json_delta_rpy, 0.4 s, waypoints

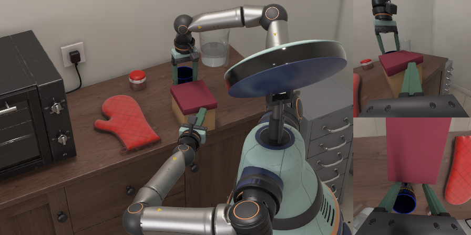R 414 -404 906, -1 3 -100, 80 59 1, 58. L 314 -272 903, 3 -100 -4, -100 -3 0, 0. Camera -105 1175 2086, 26 -74 -62, -95 -31 -3

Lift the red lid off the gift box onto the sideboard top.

{"right": {"position": {"x": -3.5, "y": 5.1, "z": 3.6}, "rotation": {"roll": 0.5, "pitch": 0.5, "yaw": 0.1}}, "left": {"position": {"x": 4.7, "y": -3.4, "z": 3.5}, "rotation": {"roll": 0.0, "pitch": 0.0, "yaw": 0.7}}}
